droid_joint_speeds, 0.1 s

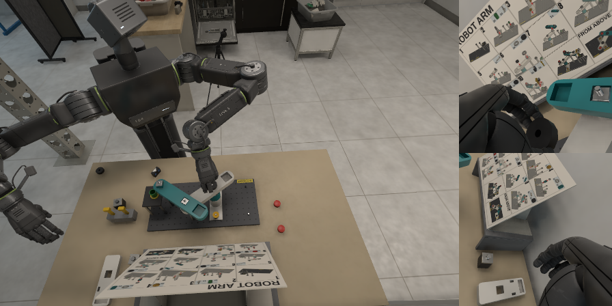R joints 131 104 -111 120 90 -74 3, 402 -420 289, 0 0 -100, 97 26 0, 68, tips 13 -1 104, 17 79 105, 3 80 105, -11 80 102, -23 78 91. L joints 101 32 -100 114 61 -70 75, 507 32 235, -1 0 -100, -97 25 1, 30, tips 13 -20 104, 20 -63 105, 4 -61 105, -9 -35 47, -18 -35 43. Torso joints 750. Base. Camera 854 -67 899, -51 29 -81, 54 84 -3

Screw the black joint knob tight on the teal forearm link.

[0.01, -0.01, 0.01, 0.00, 0.01, -0.01, 0.01, 0.16, 0.000, 0.000, 0.000, 0.000, 0.000, 0.000, 0.000, 0.000, 0.000, 0.000, 0.000, 0.000, 0.000, 0.000, 0.000, 0.16, -0.56, -0.11, -0.36, 0.18, 0.15, 0.05, 0.81, 0.000, 0.000, 0.000, 0.000, 0.000, 0.000, 0.000, 0.000, 0.000, 0.000, 0.000, 0.000, 0.000, 0.000, 0.000, -0.005, 0.000, 0.000, 0.00]
